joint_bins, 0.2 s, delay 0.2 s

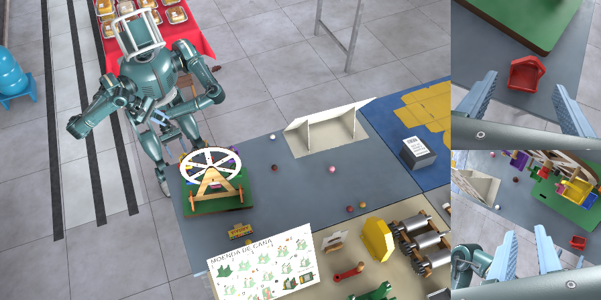R joints 108 47 -66 97 -72 81 46, 482 -125 448, 38 56 -73, 32 -82 -46, 22. L joints 83 -2 -107 111 -144 94 114, 395 -85 88, 70 -7 -71, -9 -100 1, 68. Torso joints 335. Base. Camera 1586 -423 1631, -54 28 -79, 56 83 -9

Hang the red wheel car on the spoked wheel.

128 128 128 128 128 128 128 52 123 127 123 116 122 118 125 157 128 128 128 128
